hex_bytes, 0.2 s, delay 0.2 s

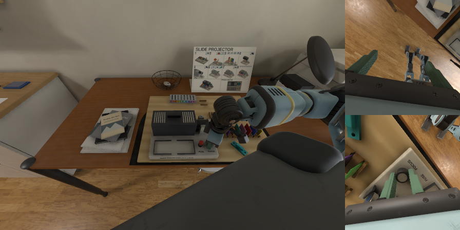R 169 460 254, 0 100 1, -48 1 -88, 29. L -396 120 60, 0 100 0, 91 0 41, 110. Base. Head -24 47. Camera 521, 0 73 68, 100 0 0

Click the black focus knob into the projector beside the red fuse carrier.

803801819800800800FFF800800800800800800000800800800800800
